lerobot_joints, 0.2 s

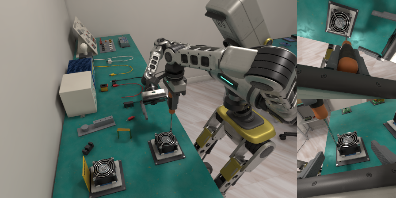R joints 87 68 -103 121 -33 29 -75, 382 -81 125, 11 92 -38, 99 -12 0, 110. L joints 135 10 -110 98 -46 77 69, 354 -12 226, 0 0 -100, -9 -100 0, 29. Torso joints 367. Base. Camera 649 517 694, -28 -76 -59, -93 37 -3
{"right_j1.pos": 87.1, "right_j2.pos": 67.7, "right_j3.pos": -102.6, "right_j4.pos": 121.4, "right_j5.pos": -32.7, "right_j6.pos": 28.6, "right_j7.pos": -74.7, "right_grip.pos": 100, "left_j1.pos": 135.3, "left_j2.pos": 10.4, "left_j3.pos": -110.4, "left_j4.pos": 98.5, "left_j5.pos": -46.5, "left_j6.pos": 76.8, "left_j7.pos": 69.3, "left_grip.pos": 26, "t1.pos": 366.8, "forward.pos": 0.0, "left.pos": 0.0, "turn_left.pos": 0.0}

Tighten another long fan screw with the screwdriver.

{"right_j1.pos": 87.1, "right_j2.pos": 67.6, "right_j3.pos": -102.6, "right_j4.pos": 121.4, "right_j5.pos": -32.7, "right_j6.pos": 28.5, "right_j7.pos": -74.7, "right_grip.pos": 100, "left_j1.pos": 140.3, "left_j2.pos": 8.0, "left_j3.pos": -115.9, "left_j4.pos": 98.1, "left_j5.pos": -40.7, "left_j6.pos": 73.2, "left_j7.pos": 92.6, "left_grip.pos": 0, "t1.pos": 367.1, "forward.pos": 0.0, "left.pos": 0.0, "turn_left.pos": 0.0}
